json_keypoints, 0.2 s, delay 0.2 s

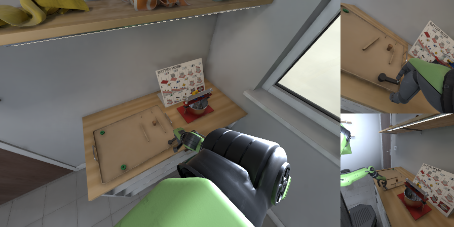R 306 -284 59, 0 0 -100, 94 -33 0, 26, tips 15 18 124, 15 75 125, 7 43 74, -10 40 66. Base. Head -41 53. Camera 106 -49 739, 46 -40 -80, -65 -76 0
{"arm": {"points": [306.1, -284.3, 179.2, 284.5, -276.7, 59.2, 328.0, -292.1, 59.2], "thumb": [15.1, 18.2, 124.1], "index": [15.5, 75.5, 125.2], "middle": [6.5, 43.2, 74.1], "ring": [-9.9, 40.2, 66.0]}, "base": [0.0, 0.0, 0.000], "head": [-0.713, 0.919]}

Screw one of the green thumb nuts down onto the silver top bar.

{"arm": {"points": [306.7, -283.5, 179.1, 285.2, -276.2, 59.1, 328.5, -291.6, 59.2], "thumb": [15.0, 18.3, 124.1], "index": [15.5, 75.7, 125.2], "middle": [6.6, 43.2, 74.2], "ring": [-9.9, 40.4, 66.6]}, "base": [0.0, 0.0, 0.204], "head": [-0.711, 0.919]}
